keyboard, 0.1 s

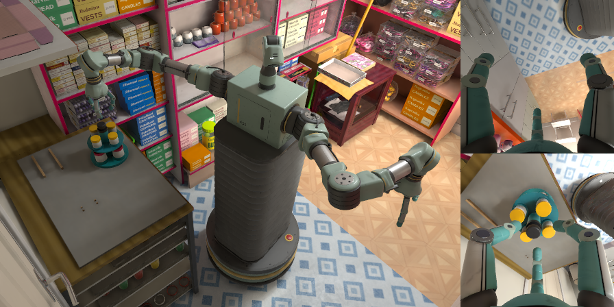R -536 1010 1277, -1 100 -1, 90 1 -43, 60, tips 0 -38 147, 33 19 147, -33 19 147. L 614 1026 799, 0 100 0, -77 0 64, 142, tips 0 82 147, 71 -41 147, -71 -41 147. Base. Camera 1270, 2 70 71, 100 -3 0

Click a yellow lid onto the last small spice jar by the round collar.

R> d18 f5 w2 x1
